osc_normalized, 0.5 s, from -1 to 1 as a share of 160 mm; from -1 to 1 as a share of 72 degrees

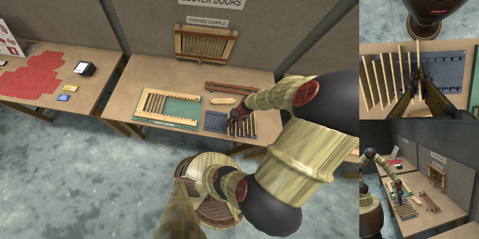R 409 -85 58, 0 -1 -100, 0 100 -1, 5. Base. Head 11 66. Camera 35 202 847, 40 8 -91, 19 -98 0

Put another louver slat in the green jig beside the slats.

[0.102, 0.539, 0.222, 0.133, -0.011, -0.001, 1.00, 0.000, 0.000, 0.000, 0.000, 0.000]
